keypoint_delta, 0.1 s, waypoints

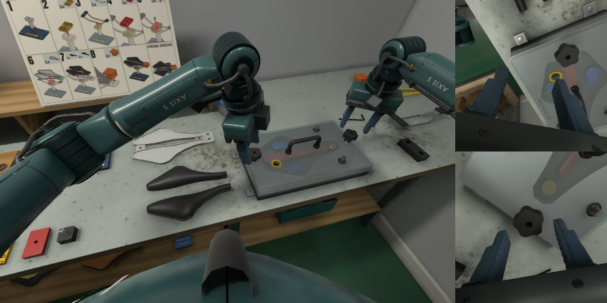R 362 401 476, -1 100 6, -93 -4 38, 52. L 51 349 335, 19 98 4, 35 -10 93, 52. Base. Head 0 47. Camera 1332, 0 73 68, 100 0 0

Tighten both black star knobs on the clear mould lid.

R498511507509498509498503461 L546543558422512495499497488 B500500500 E499500
